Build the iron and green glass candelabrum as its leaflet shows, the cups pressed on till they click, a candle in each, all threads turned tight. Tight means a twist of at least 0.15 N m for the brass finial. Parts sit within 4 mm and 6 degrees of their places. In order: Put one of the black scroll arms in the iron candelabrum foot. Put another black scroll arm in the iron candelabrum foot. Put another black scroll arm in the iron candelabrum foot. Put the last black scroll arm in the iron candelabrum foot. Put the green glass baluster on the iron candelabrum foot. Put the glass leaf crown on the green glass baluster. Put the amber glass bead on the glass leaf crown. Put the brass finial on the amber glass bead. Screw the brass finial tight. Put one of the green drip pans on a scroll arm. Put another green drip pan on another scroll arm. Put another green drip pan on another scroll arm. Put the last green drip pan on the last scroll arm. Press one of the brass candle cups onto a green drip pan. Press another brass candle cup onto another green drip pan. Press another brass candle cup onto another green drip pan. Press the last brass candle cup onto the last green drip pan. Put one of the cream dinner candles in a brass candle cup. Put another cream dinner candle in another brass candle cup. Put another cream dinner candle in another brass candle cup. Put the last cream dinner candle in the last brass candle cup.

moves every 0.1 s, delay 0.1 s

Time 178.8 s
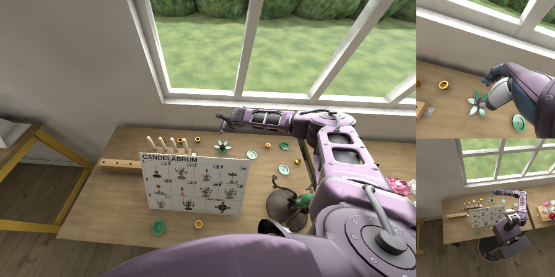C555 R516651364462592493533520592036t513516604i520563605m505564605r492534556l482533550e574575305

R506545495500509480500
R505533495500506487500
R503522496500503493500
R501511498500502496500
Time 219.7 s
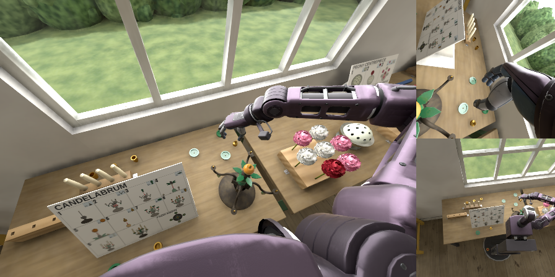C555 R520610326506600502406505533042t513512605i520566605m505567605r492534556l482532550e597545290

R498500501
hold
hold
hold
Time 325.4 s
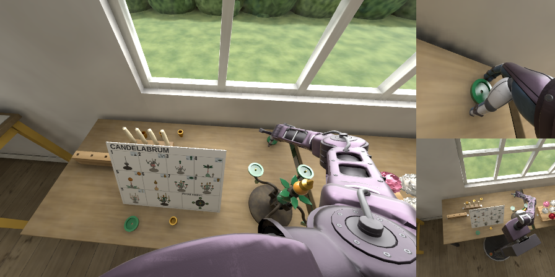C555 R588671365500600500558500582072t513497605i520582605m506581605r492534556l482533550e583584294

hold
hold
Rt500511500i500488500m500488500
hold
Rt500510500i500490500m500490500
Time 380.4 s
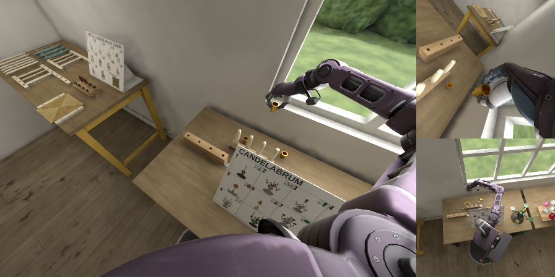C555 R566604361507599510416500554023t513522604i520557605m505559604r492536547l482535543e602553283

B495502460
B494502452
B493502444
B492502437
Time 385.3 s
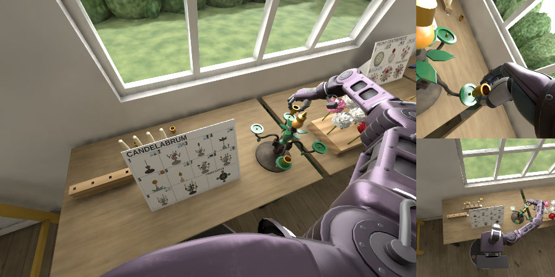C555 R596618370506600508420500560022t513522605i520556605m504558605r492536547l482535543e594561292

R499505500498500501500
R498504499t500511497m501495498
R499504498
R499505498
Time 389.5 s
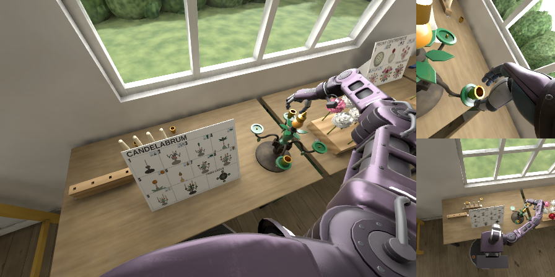C555 R596618370504600505421500561041t512513604i520566605m505566605r492534552l482532548e592562295

Rr500500502l501500501
hold
Rr500500502
R495496497t500497500i500502500m500503500
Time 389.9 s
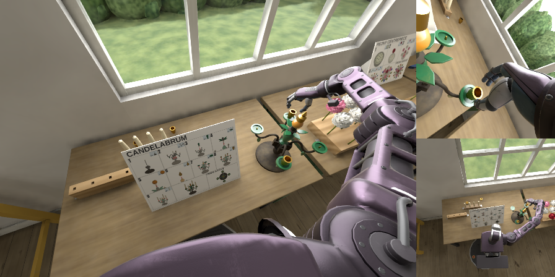C555 R596617370504600505421500561040t513513604i520566605m505566605r492534555l482532550e592562295

R487491496500499500500
R473485492498498499500i500502500
R456483488496496499500
R443483485495495499500e510487490
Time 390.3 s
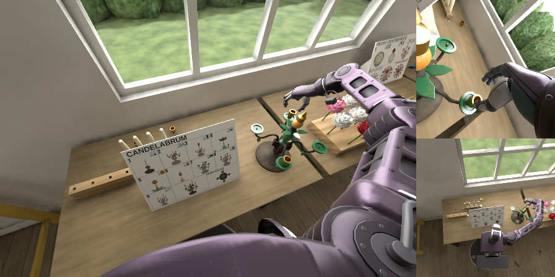C555 R589613369505600503419502559045t512510604i520568605m505568605r492534556l482532550e595560292

R438486485495495499500e505487495
R441490486495495499500e500492500
R450495488496496499500e497497504
R461499490497497499500
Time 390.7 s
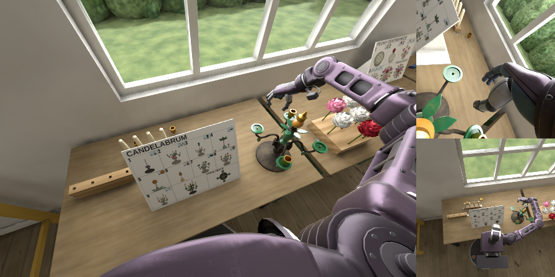C555 R570608364507600498416506554046t512510604i520568605m505569605r492534556l482532550e598555289

R473503493498498500500
R485504495499499500500
R493503497
hold
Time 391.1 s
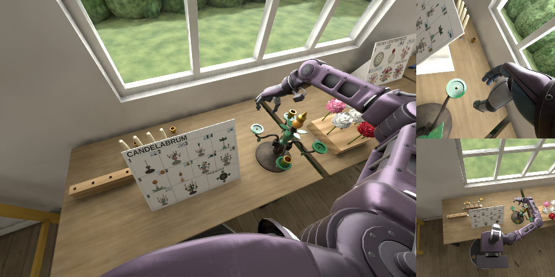C555 R559610361507600495415509552046t512510604i520568605m505569605r492534556l482532550e596556291

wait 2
B500500502
B501500509
B503501519
B505502530
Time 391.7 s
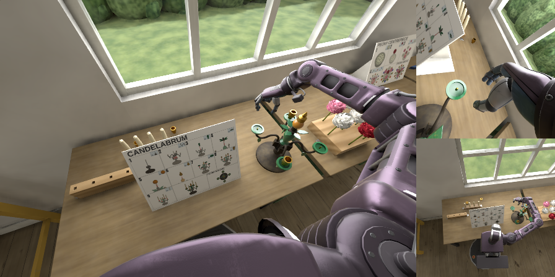C555 R558610361507600496415509552046t512510604i520568605m505569605r492534556l482532550e596556291

B506502539
B507503549
B509503557
B510504565
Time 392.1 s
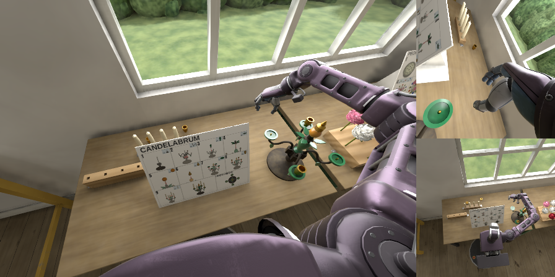C555 R558610361507600496415509552046t512510604i520568605m505569605r492534556l482532550e596556291

B510504570
B511505576
B512505579
B512505581
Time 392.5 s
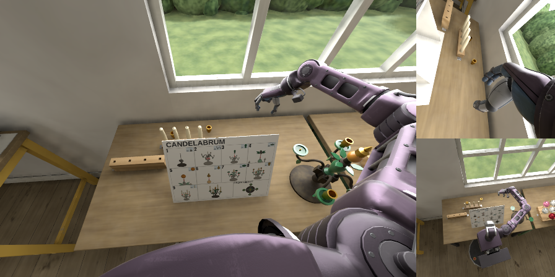C555 R558610361507600496415509552046t512510604i520568605m505569605r492534556l482532550e596556291

B512505584
B512505583
B513505582
B512505580
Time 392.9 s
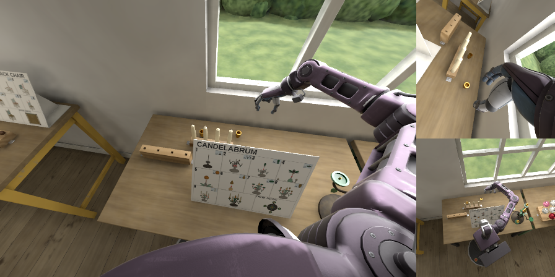C555 R558610361507600495415509552046t512510604i520568605m505569605r492534556l482532550e596556291

B511504574
B510504570
B509504562
B508503555
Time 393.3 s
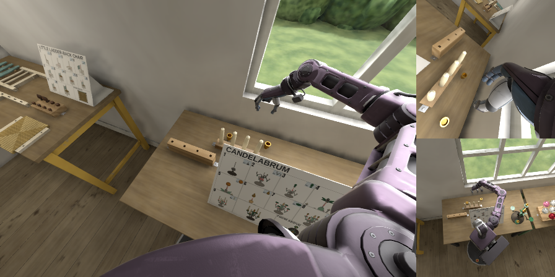C555 R558610361508600495415509552046t512510604i520568605m505569605r492534556l482532550e594556293

B507502547
B506502538
B504502528
B503501517
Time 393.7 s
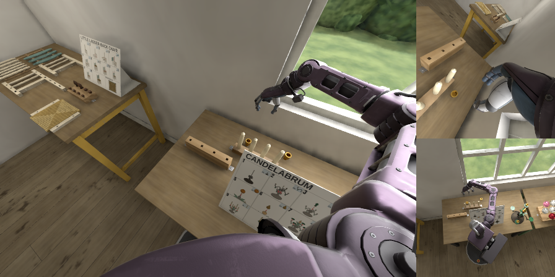C555 R558610361507600495415509552046t512510604i520568605m505569605r492534556l482532550e596556291

B501500508
hold
hold
hold
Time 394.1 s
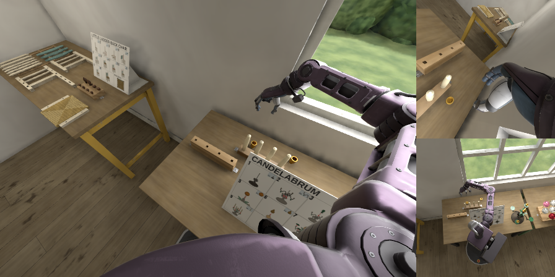C555 R558610361508600495415509552046t512510604i520568605m505569605r492534556l482532550e597556290

hold
hold
R499510498499499500500
R499523496498498499500
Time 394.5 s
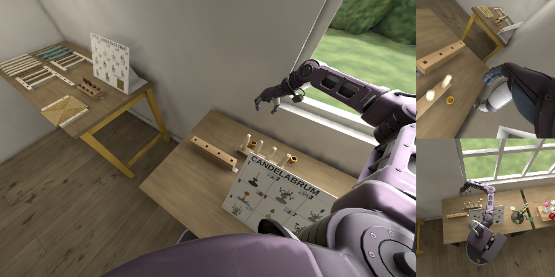C555 R558610361507600496415509552046t512510604i520568605m505569605r492534556l482532550e596556291

R498542493495495498500
R498555493493492496500
R497565492491489495500
R497564492491489495500
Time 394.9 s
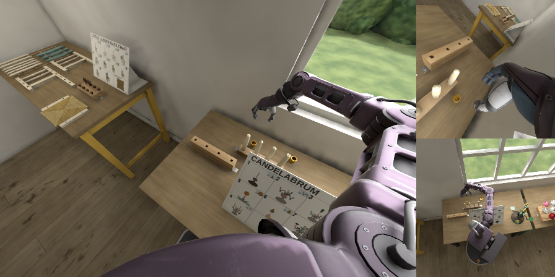C555 R558624359510599490412513546046t512510604i520568605m505569605r492534556l482532550e593561294

R497557493493491496500e473526517
R498547494495493497500
R499533495497495497500
R499522496
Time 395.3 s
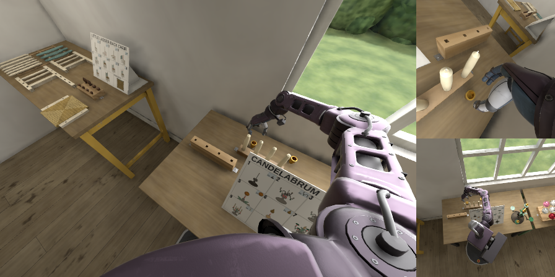C555 R558646357517597482408522533046t512510604i520568605m505569605r492534556l482532550e583572300

R499511498
hold
hold
hold
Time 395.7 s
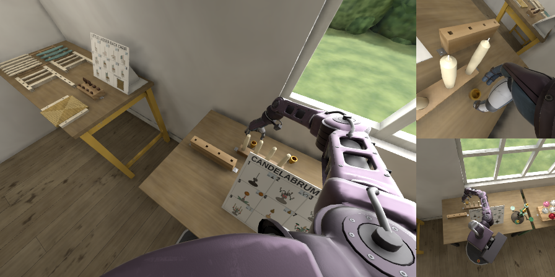C555 R558653356519596481408524530046t512510604i520568605m505569605r492534556l482532550e580575301

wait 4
R500499499
hold
R500498499
hold
hold
hold
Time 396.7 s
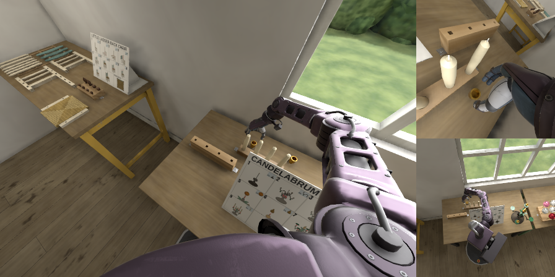C555 R558652356519596481408524530046t512510604i520568605m505569605r492534556l482532550e580575301

R500508498
R501518498
R501528497
R500530498
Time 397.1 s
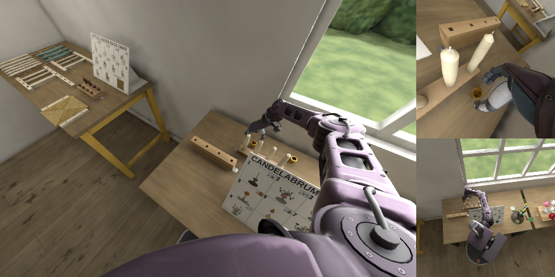C555 R558657356519596481408524530046t512510604i520568605m505569605r492534556l482532550e579577302

R500526498
R499518499
R499509499
R499503499
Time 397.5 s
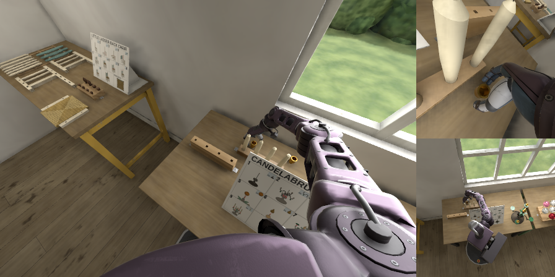C555 R559666355519596481408524530046t512510604i520568605m505569605r492534556l482532550e572584303

hold
hold
Rt500507500i500494500m500494500
Rt500513500i500488500m500488500
Ri500488500m500488500
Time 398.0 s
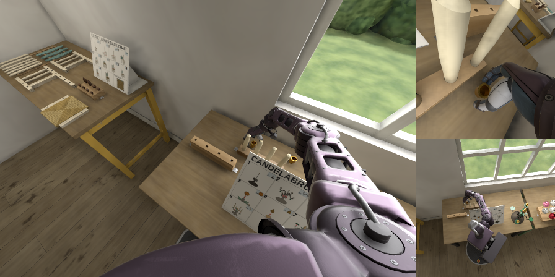C555 R559666355519596481408524530039t512513604i520565605m505565605r492534556l482532550e570585303

Rt500511500i500489500m500489500
Rt501500500i500501500m500500499r500500499
Rt501505498i499501499m500499498r500500498l500501499
Rt501511497i499499499m500497498r500500497l500500498
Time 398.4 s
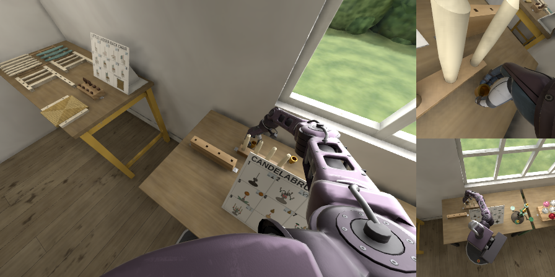C555 R559666356519596481408524530025t512519605i521556606m505558606r492534556l482532550e571585303

Rt500509498i499496499
Rt500509498i499493499m500493499r500500497l501500498
Rl501500498
Rt500506499i500496499m500495499r500500498
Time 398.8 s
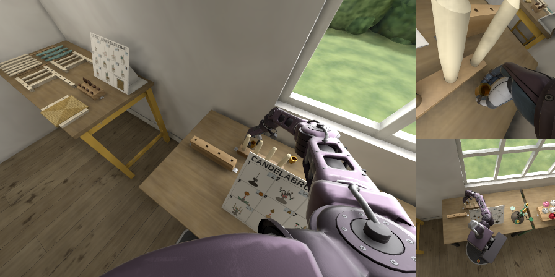C555 R559666356519596481408524530024t513522604i520557605m506559605r492534552l483533547e571585303

Rr500500498l500500498
Rr500500498l500500498
Rr500500498
R499494499
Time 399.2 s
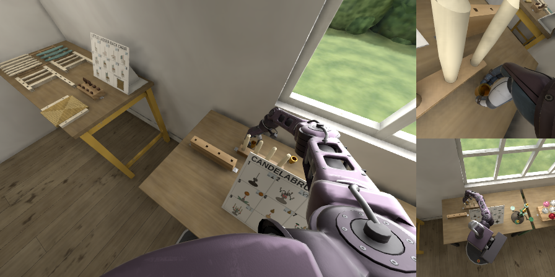C555 R559666356519596481408524530024t513521604i520557605m506558605r492533550l483533545e571585303

R499484499
R499468499
R499451498500501501500e533466493
R498437497501502503500t500508498m499495498r499501499l500501499e537460490
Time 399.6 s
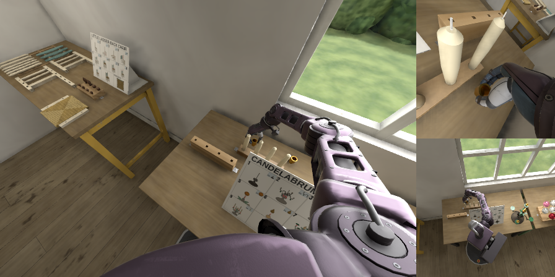C555 R558659355519596481408524530024t513521604i520557605m506558605r492533549l483533545e575581302

R497430496501502504500t500510498i499496499e534460487
R496428495501502504500t500511497m499494498e529464487
R495431495501502503500m500494498r500501499l500501499
R495439494501502502500i500495499m500493498
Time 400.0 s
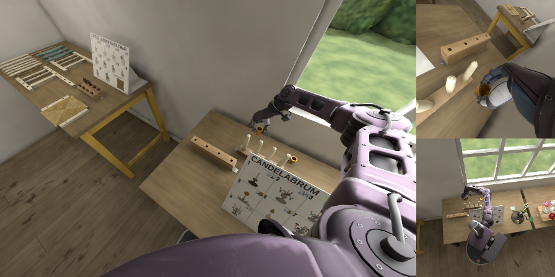C555 R557633355515597483408520533023t512521604i520557605m505558605r492534548l482534544e588566297

R494448495500502502500r500501499
R495460495500501502500
R495471496
R496482497
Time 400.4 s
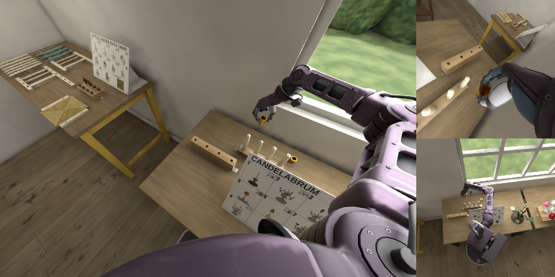C555 R556615353512598483408517535023t512521604i520556605m505558605r492535547l482534543e594558293

hold
hold
hold
hold
hold
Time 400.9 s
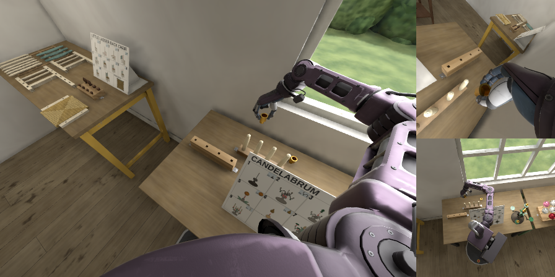C555 R555612353512598483408517535023t512521604i521556605m505558605r492535547l482534543e595557293

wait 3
B500500498
B499500491
R499499498 B497499481
B495499470
R500499497 B494498460
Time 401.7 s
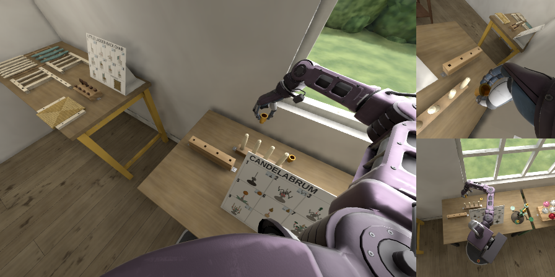C555 R555612352512598483408517535023t512521604i521556605m505558605r492535547l482534543e595557292

B492498452
B491498443
B490498435
B489498430
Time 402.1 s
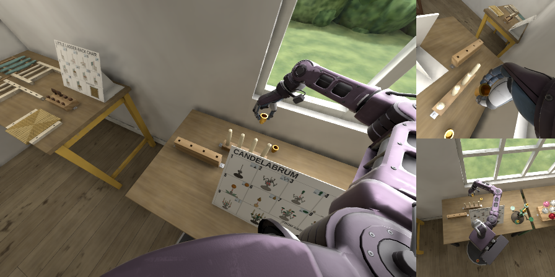C555 R555612352512598483408517535023t512521604i521556605m505558605r492535547l482534543e595557292

B488498425
B488498420
B488498419
B487497418
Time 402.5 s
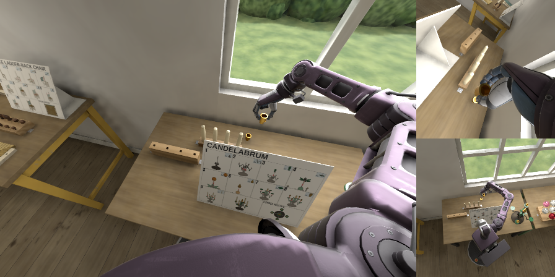C555 R555612352512598483408517535023t512521604i521556605m505558605r492535547l482534543e597557289

B487497418
B487497418
B487498420
B488498426
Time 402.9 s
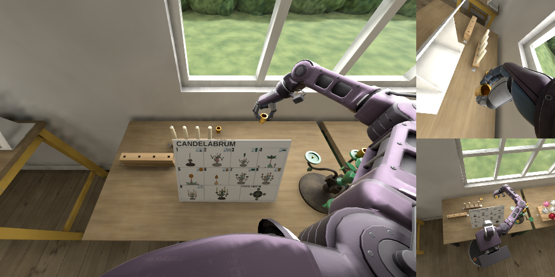C555 R555612352511598483408517535023t512521604i521556605m505558605r492535547l482534543e594557292

B489498431
B491498439
B492498445
B493499453
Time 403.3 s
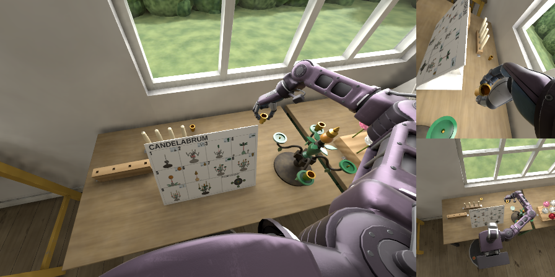C555 R555612353511598483408517535023t512521604i521556605m505558605r492535547l482534543e594557293

B494499463
B496499473
B498499484
hold
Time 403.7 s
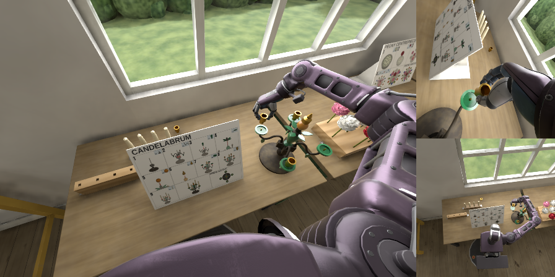C555 R555612353511598483408517535023t512521604i521556605m505558605r492535547l482534543e594557293

hold
hold
hold
hold
